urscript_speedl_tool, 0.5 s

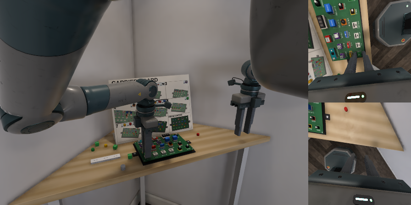R 370 352 645, 0 100 0, 93 0 36, 40. L -31 410 584, 0 100 0, 36 0 -93, 22. Base. Camera 449, 0 32 95, 100 0 0

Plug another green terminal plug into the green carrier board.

speedl(in_tool([0.000, 0.000, 0.000, 0.00, 0.00, 0.00]), a=5) # right
rq_move(176) # right
speedl(in_tool([-0.050, -0.051, -0.046, 0.02, -0.11, 0.46]), a=5) # left
rq_move(211) # left
set_base([0.000, 0.000, 0.000])
